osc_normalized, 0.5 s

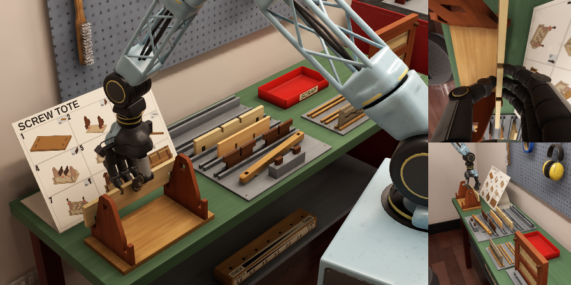R 758 -14 107, 5 -2 -100, 97 -25 6, 6, tips 0 -16 175, 30 13 178, 0 13 178, -30 13 178. Camera -74 1000 1043, 43 -73 -54, -86 -50 0

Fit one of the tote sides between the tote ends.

[0.001, 0.001, -0.077, 0.000, 0.000, 0.000, 1.00, 0.000, 0.000, 0.000, 0.000, 0.000, 0.000, 0.000, 0.000, 0.000, 0.000, 0.000, 0.000]
